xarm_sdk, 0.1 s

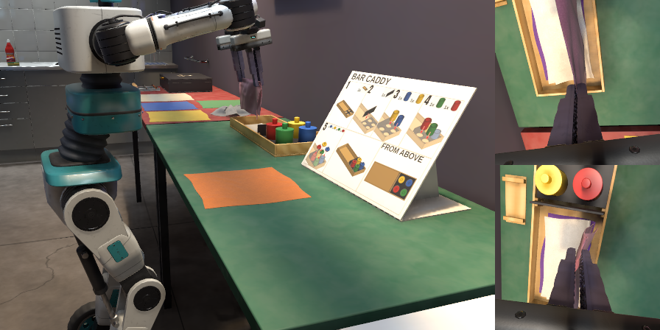R 550 -41 203, 20 -3 -98, -97 15 -20, 7. L 579 145 199, 19 -4 -98, -97 15 -19, 2. Base. Camera -180 -1364 361, 44 85 -29, 89 -46 1
right.set_servo_cartesian([550.2, -40.8, 203.1, -168.3, 0.0, -98.7])
right.set_gripper_position(47)
left.set_servo_cartesian([578.5, 145.4, 198.7, -169.0, -0.5, -99.2])
left.set_gripper_position(13)
base.move(0.0, 0.0, 0.0)

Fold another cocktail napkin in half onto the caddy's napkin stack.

right.set_servo_cartesian([581.0, -43.5, 205.0, -166.1, 0.0, -98.7])
right.set_gripper_position(50)
left.set_servo_cartesian([609.6, 141.7, 199.7, -166.8, -0.5, -98.7])
left.set_gripper_position(1)
